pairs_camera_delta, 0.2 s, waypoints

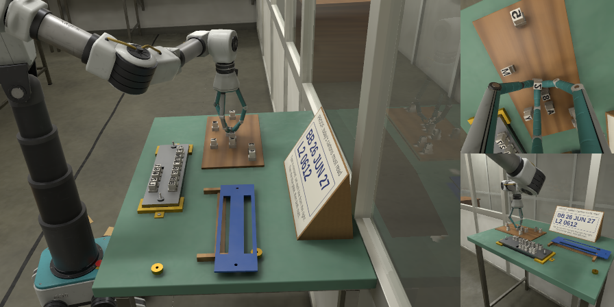R -4 -81 1419, 5 86 50, 65 35 -67, 12, tips 0 -14 198, 11 10 198, -7 4 196. Base. Camera 680, -5 -86 -50

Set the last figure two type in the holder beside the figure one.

position x=-1 y=-11 z=-6 grip=-12 thumb thumb_x=+0 thumb_y=+8 thumb_z=-3 index index_x=-9 index_y=-10 index_z=-5 middle middle_x=+6 middle_y=-3 middle_z=-2 | base forward=+0 left=+0 turn_left=+0.0
